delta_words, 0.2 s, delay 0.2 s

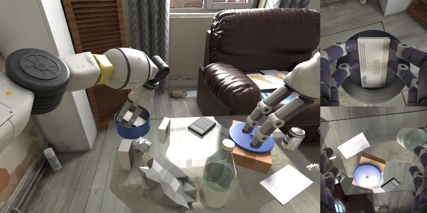R 387 347 365, 0 100 0, -100 0 1, 202, tips 29 -117 235, 29 116 235, -29 116 235, -29 -116 235. L -178 577 765, -49 86 11, 21 0 98, 78, tips 29 52 235, 29 -52 235, -29 -52 234, -29 52 234. Camera 1083, 0 56 83, 100 0 0

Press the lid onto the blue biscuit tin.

R right 0t500500500i500500500m500500500r500500500 L right 0 tipaway 0 open 5t500502500i500497500m500497500r500502500
